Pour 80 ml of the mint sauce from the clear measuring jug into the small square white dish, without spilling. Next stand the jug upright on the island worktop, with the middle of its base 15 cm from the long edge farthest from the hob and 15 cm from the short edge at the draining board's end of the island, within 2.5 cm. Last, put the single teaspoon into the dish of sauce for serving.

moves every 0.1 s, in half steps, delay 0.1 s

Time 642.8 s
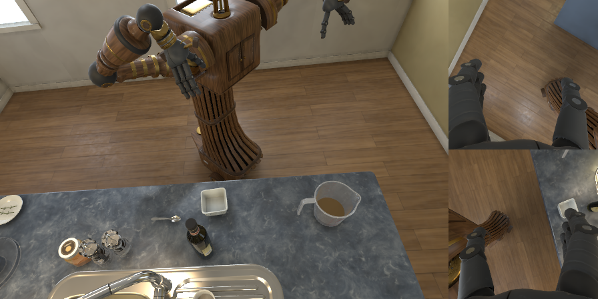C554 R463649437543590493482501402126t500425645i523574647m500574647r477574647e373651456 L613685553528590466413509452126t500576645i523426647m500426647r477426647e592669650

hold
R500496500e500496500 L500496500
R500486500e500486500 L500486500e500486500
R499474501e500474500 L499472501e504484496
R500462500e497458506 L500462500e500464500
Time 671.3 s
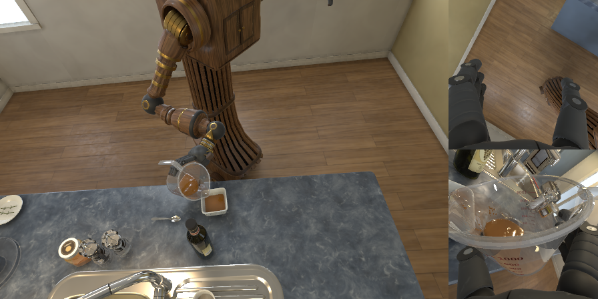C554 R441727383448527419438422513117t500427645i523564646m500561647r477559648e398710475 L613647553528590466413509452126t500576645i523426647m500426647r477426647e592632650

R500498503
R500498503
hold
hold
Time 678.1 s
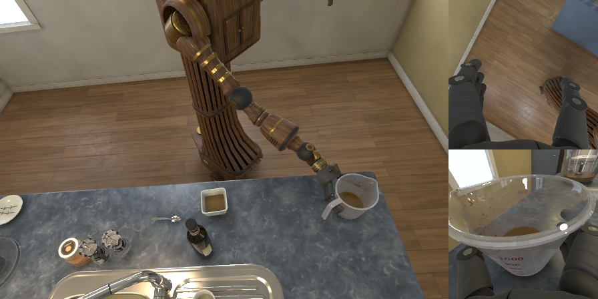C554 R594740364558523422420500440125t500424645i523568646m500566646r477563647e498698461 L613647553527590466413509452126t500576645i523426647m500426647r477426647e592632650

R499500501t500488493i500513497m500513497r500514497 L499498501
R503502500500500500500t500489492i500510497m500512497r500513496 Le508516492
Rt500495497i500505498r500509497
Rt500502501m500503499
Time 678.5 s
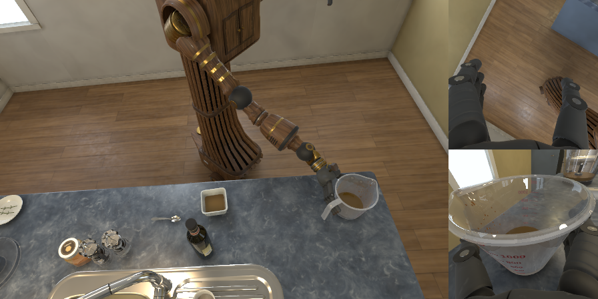C554 R594741364558523422420500440126t500414639i523580643m500579644r477577644e499697461 L613647553528590466413509452126t500576645i523426647m500426647r477426647e593634649

Rt500505503
hold
Le493486507
hold
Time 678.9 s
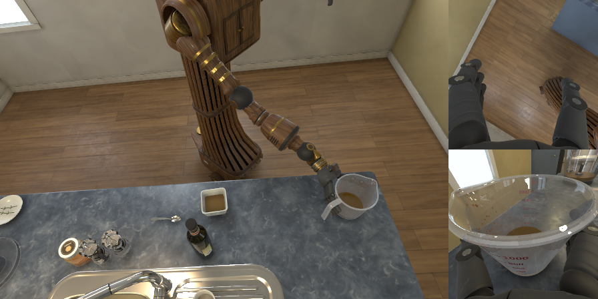C554 R594740364558523422420500440126t500419641i523580643m500579644r477580644e499697461 L613647553528590466413509452126t500576645i523426647m500426647r477426647e592633650

R494498503
R490496513
R483494523
R476488530
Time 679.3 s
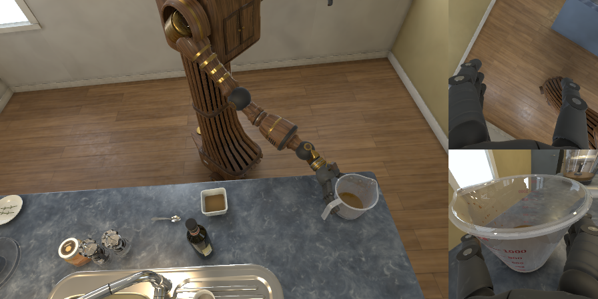C554 R592740366558523422420500440126t500419642i523580643m500579644r477580644e495703465 L613647553527590466413509452126t500576645i523426647m500426647r477426647e592632650

R472486537
R466486542
R460484548 L500500500
R463486548
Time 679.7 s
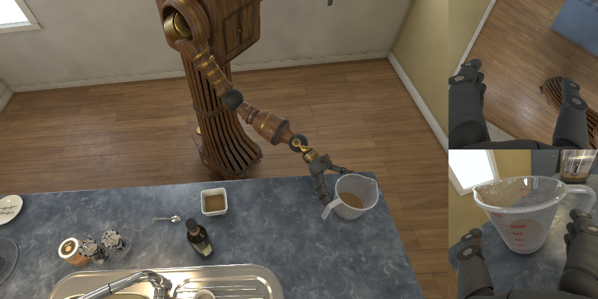C554 R585737376558523422420500440126t500419642i523580643m500579644r477580644e486714476 L613647553527590466413509452126t500576645i523426647m500426647r477426647e592632650

R470488538
R480490523
R492496508
hold
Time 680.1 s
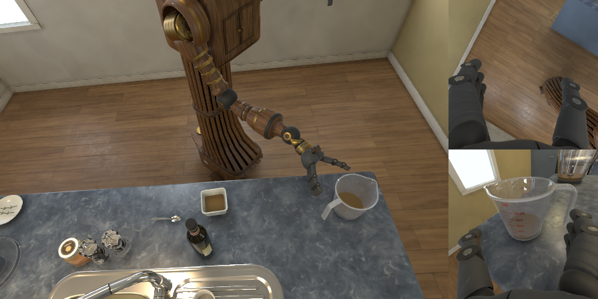C554 R581735381558523422420500440126t500419642i523580643m500579644r477580644e482718483 L613647553528590466413509452126t500576645i523426647m500426647r477426647e592632650

hold
hold
hold
hold
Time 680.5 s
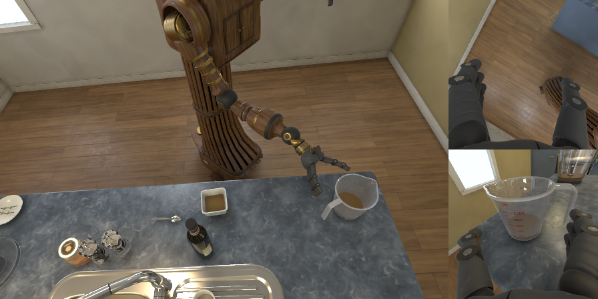C554 R581736381558523422420500440126t500419642i523580643m500579644r477580644e482718483 L613647553528590466413509452126t500576645i523426647m500426647r477426647e592632650

R500496506 L497498503
hold
Le476450516
R499502496 L501500496
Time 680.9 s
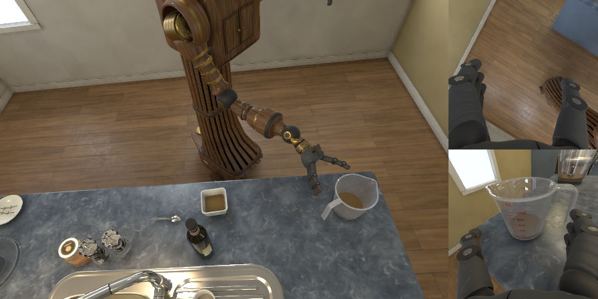C554 R582735382558523422420500440126t500419642i523580643m500579644r477580644e482718483 L613648553527590466413509452126t500576645i523426647m500426647r477426647e590628652

hold
hold
Rt500501501i500504498m500499501r500504498
R504498504t500503502i500510495m500497502r500511494 Le527554482
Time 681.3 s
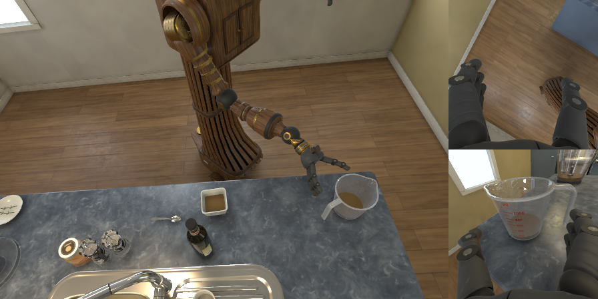C554 R581735381558523422420500440126t500419642i523580643m500579644r477580643e482718483 L613647553528590466413509452126t500576645i523426647m500426647r477426647e589625652

Rt500504503i500517490m500495503r500518489
Rt500505502i500519488
R499500499t500504502r500510493
Rr500506495
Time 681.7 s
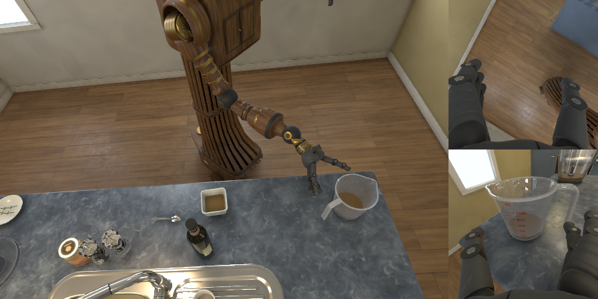C554 R582735382558523422420500440126t500424645i523601630m500575647r477598633e483718483 L613647553528590466413509452126t500576645i523426647m500426647r477426647e592632650

R497498500m500499500r500505496
hold
R496498501499500499500t500505500m500495500
R477490503493498493500t500512500m500488500
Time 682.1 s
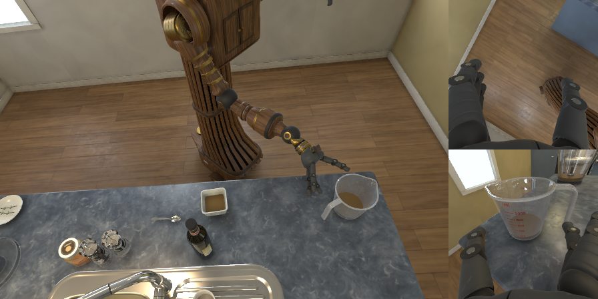C554 R581735382558522422420500440126t500426645i523602630m500572647r477602629e482718483 L613647553528590466413509452126t500576645i523426647m500426647r477426647e592632650

R455480503486494489500m500488500
R429472500480490483500t500510499m500489499
R418470497479488482500t500507499m500489499
R438478497484490487500t500506500m500489500
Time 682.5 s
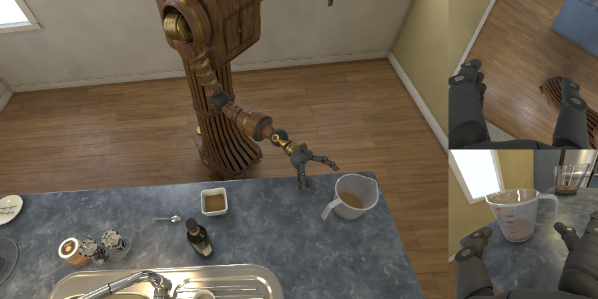C554 R567730382565505424424500435100t500439645i523602630m500557646r477602629e467724485 L613647553527590466413509452126t500576645i523426647m500426647r477426647e592632650

R466488497492492494500t500506500m500487500 Le506512494
R479494496494492497500t500507500m500487496
R479494496494492497500t500508499m500488491
R475492497494494497500t500509500m500487485
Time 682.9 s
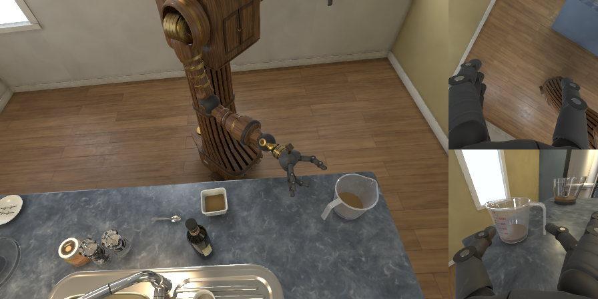C554 R561728382569499428428499431077t500446645i523602630m500540642r477602629e459725483 L614648553527590466413509452126t500576645i523426647m500426647r477426647e593634649

R469490497496494496500t500509499m500489488
R467490496496494496500t500509496m500489493
R470494496497494497500t500510492m500490498 Le493486507
R476494496497494500500t500510489m500489499 L501500499
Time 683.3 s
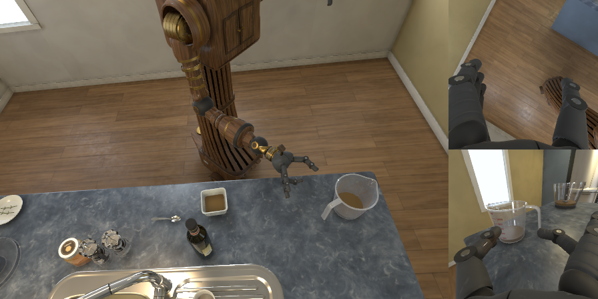C554 R555727381572495431431499428052t500457642i523602630m500526631r477602629e452725481 L613647553528590466413509452126t500576645i523426647m500426647r477426647e593633650

R477494497499492501500t500513487m500495500
R477496497500492500500t500511491m500495500
R476496496500492503500t500508495
R476494496500492503500t500506499
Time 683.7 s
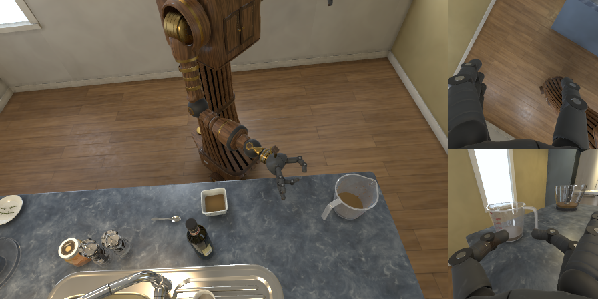C554 R550726380576494435435497424031t500471629i523602630m500519631r477602629e445725479 L613647553528590466413509452126t500576645i523426647m500426647r477426647e592632650

R476494496501494501500t500505500
R476496496500494500500t500507500
R477496497499492501500
R459494493499486501500t500505500
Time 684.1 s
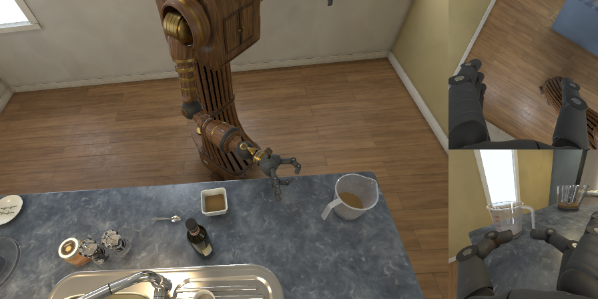C554 R545725379579495440439497421023t500477629i523602630m500518631r477602629e438724476 L613647553527590466413509452126t500576645i523426647m500426647r477426647e592632650

R429490486501476507500t500500499m500498499
R411486485504470513500t500502498i500498502m500494497r500497503 L496498501
R411488485506470517500t500500499i500500499m500499500r500500501
R421488486507472518500t500503499i500499501m500497499r500498502 L499498499
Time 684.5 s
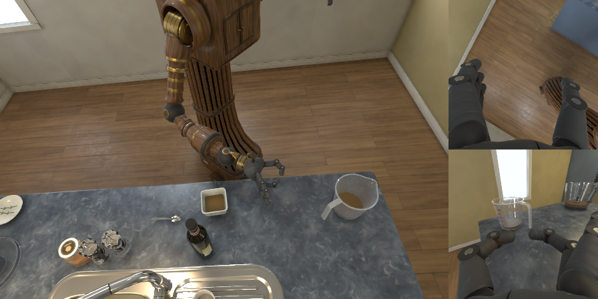C554 R528723377590504457457495410018t500479628i523602630m500514629r477602630e416714463 L613647553528590466413509452126t500576645i523426647m500426647r477426647e592632650

R429490486509474520500t500501501i500501499m500504502r500501499 L504500499e476452516
R434490487509476523500t500501501i500503497m500503501 Le476454516
R432490489510476524500r500503497
R431490490511478525500
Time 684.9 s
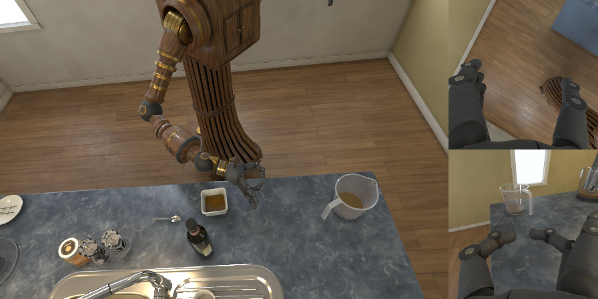C554 R512722375595522476476496403020t500480629i523600631m500517630r477600631e399696451 L613647553527590466413509452126t500576645i523426647m500426647r477426647e589625652

R432492492511478525500i500503497r500503497 L499498501e527554482
R434494493511478525500
R434496493511480528500r500504496 L503502500
R428496496511480528500
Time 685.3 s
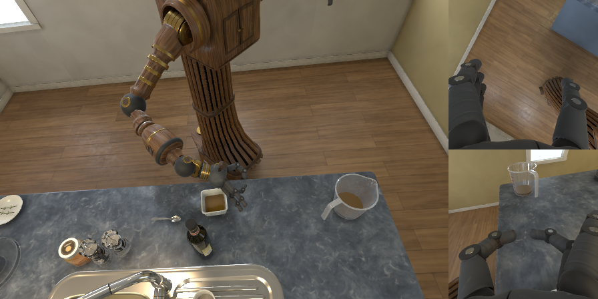C554 R497721374590542494492502400020t500480629i523600631m500518630r477600632e391678443 L614647553527590466413509452126t500576645i523426647m500426647r477426647e592632650

R421498497511482528500r500503498
R417500496511482528500
R415500494511482528500
R414502496510484530500
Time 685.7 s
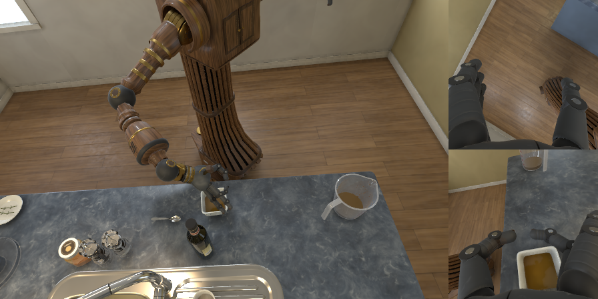C554 R478721374579560510504511401020t500480629i523600631m500518630r477602630e388665438 L613647553528590466413509452126t500576645i523426647m500426647r477426647e592632650

R411506496507484533500
R405510493507486533500
R402516490504488533500
R404522486501492533500
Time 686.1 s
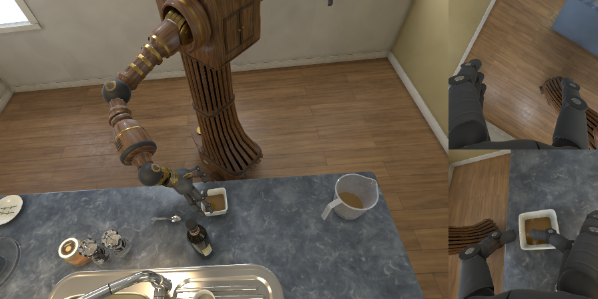C554 R457724373561577521511518402020t500480629i523600631m500518630r477602629e388657436 L613647553527590466413509452126t500576645i523426647m500426647r477426647e592632650

R407528480499496533500
R411534476494500531500
R414538470490502530500
R417540465486506528500
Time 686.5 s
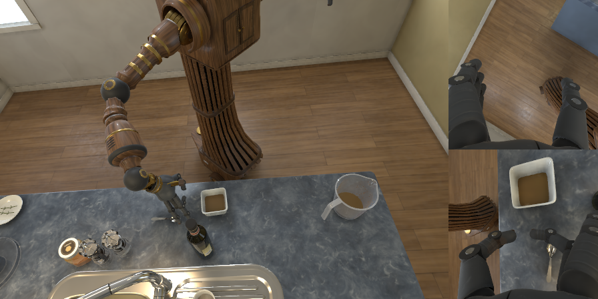C554 R437731367541589518507517402020t500480629i523600631m500518630r477602629e388657436 L613647553528590466413509452126t500576645i523426647m500426647r477426647e592632650

R419542462482508527500
R422544462479508527500
R425542465480508525500
R438534472482506521500
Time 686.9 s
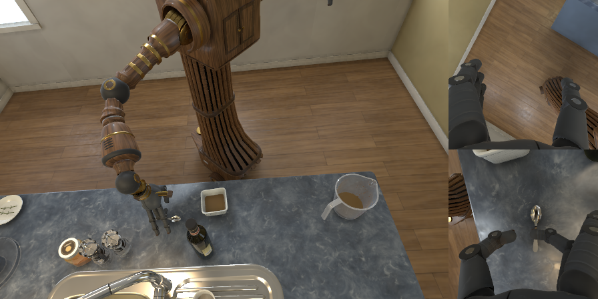C554 R419740359524597504498504400020t500480629i523600631m500518630r477603629e387657437 L613647553528590466413509452126t500576645i523426647m500426647r477426647e592632650

R453528479486506517500
R470516487490504510500
R489506494
R497500497499500501500
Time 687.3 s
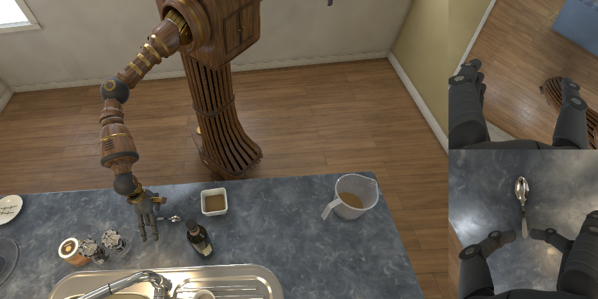C554 R411744356516599496496497400020t500480629i523600631m500518630r477603629e386657437 L613647553528590466413509452126t500576645i523426647m500426647r477426647e592632650

R500500500
hold
R499510499
R496528496
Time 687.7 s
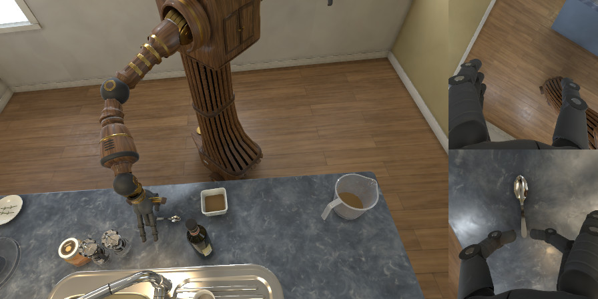C554 R411745356516599496496496400020t500480629i523600631m500518630r477603629e387659437 L613647553528590466413509452126t500576645i523426647m500426647r477426647e592632650

R496538496500502500500
R497536500
R497528500
R501522499 Le508518492
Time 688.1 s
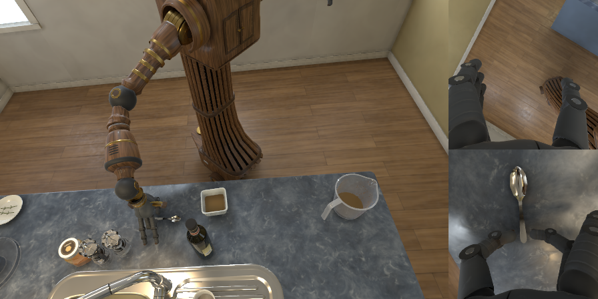C554 R410753355516599496495497400020t500480629i523600631m500518630r477603629e390669439 L613647553528590466413509452126t500576645i523426647m500426647r477426647e592632650

R504514499
Le499496501
R500500500
R499500501
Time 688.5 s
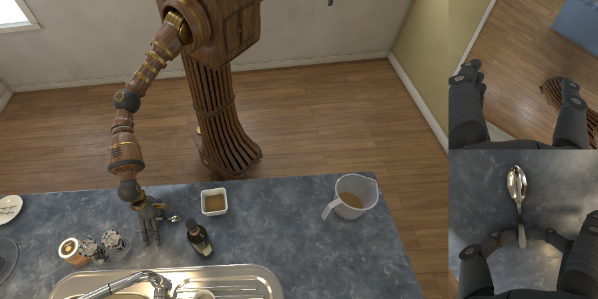C554 R411755355515599496495496400020t500480629i523600631m500518630r477603629e391672439 L614647553528590466413509452126t500576645i523426647m500426647r477426647e593633649

Le504506496
R496498501 Le497492503
hold
R500500500
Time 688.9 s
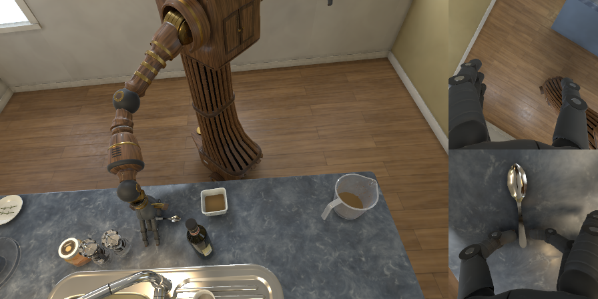C554 R410755355515599496495496400020t500480629i523600631m500518630r477603629e391671439 L613647553528590466413509452126t500576645i523426647m500426647r477426647e592632650

hold
hold
hold
hold
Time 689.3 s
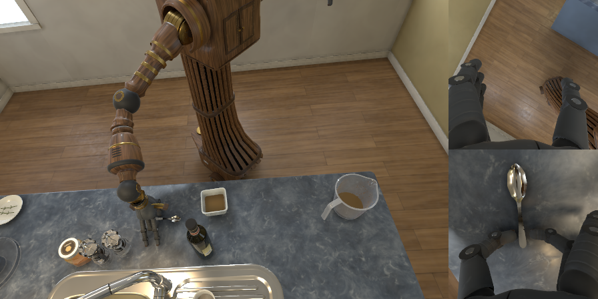C554 R410755355516599496495496400020t500480629i523600631m500518630r477603629e391672439 L613647553528590466413509452126t500576645i523426647m500426647r477426647e592632650

R500500500
hold
hold
hold
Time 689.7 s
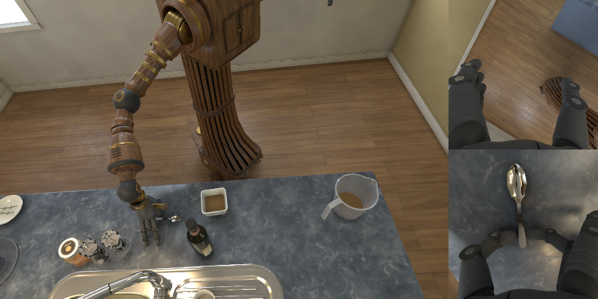C554 R410755355515599496495496400020t500480629i523600631m500518630r477603629e391672439 L613647553527590466413509452126t500576645i523426647m500426647r477426647e592632650

R500504500
R499508501 L497498503
R499510501
R497512500 Le473448518
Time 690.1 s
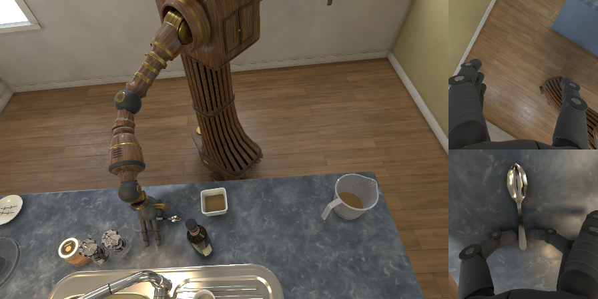C554 R410756355516599496495496400019t500481628i523600631m500518630r477603629e392673439 L613647554528590466413509452126t500576645i523426647m500426647r477426647e592632650

R500500497 L500498494
R499500499
Rt500500501
hold
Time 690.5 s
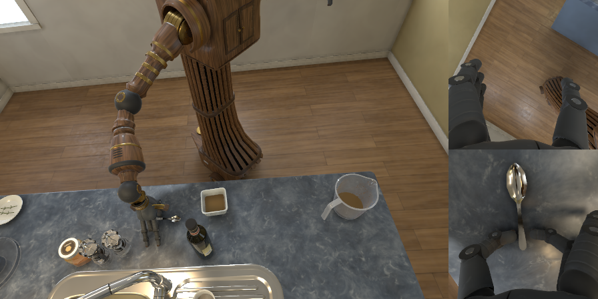C554 R410756355516599496495497400019t500481628i523600631m500518630r477603629e392673439 L612647553528590466413509452126t500576645i523426647m500426647r477426647e587621653

L504502504e573642446
R503500500 Le573642446
Rt500499502
R499502499
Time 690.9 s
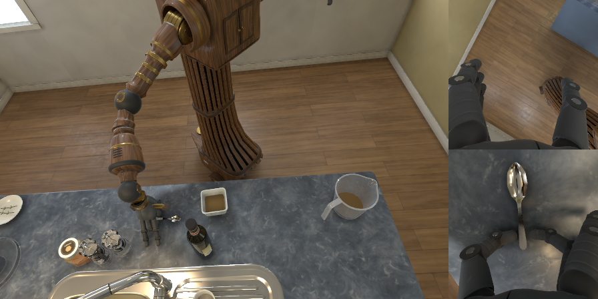C554 R411756355515599496495497400019t500481629i523600631m500518630r477603629e392673439 L614647553527590466413508452126t500576645i523426647m500426647r477426647e596639646

R494504500t500499501
hold
Rt500498501
Rt500498502
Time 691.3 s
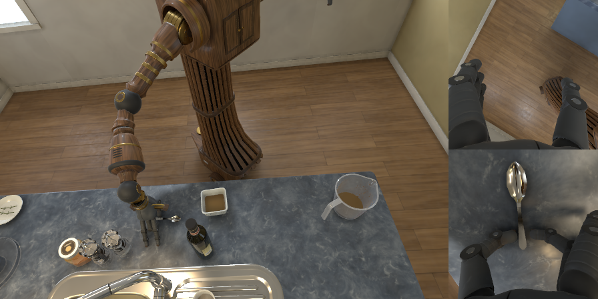C554 R410756355516599496495496400019t500481628i523600631m500518630r477603629e392673439 L613647553528590466413509452126t500576645i523426647m500426647r477426647e595638647

L503500497
hold
R500504500t500497502
hold
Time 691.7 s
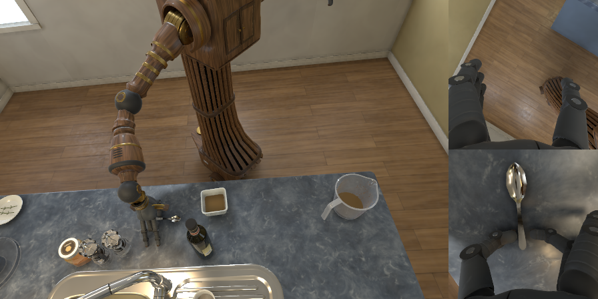C554 R410756355515599496495496400019t500481628i523600631m500518630r477603629e392673439 L613647553527590466413509452126t500576645i523426647m500426647r477426647e596640646

hold
R500504500t500502501i500502498m500496500 Le462428538
Rt500504501 Le476454527
R500504500m500495500
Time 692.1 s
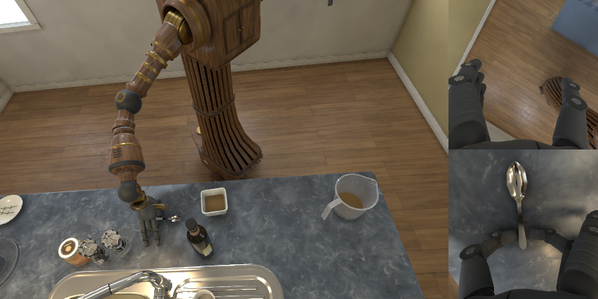C554 R410756355516599496495497400015t500483628i523600632m500515630r477603629e392673439 L613647553528590467413509452126t500576645i523426647m500426647r477426647e593633649

Rt500504500i500503497m500495500
R500504497m500495500
Rt500503500m500495500
R497504500t500500501m500495500 Le520536480
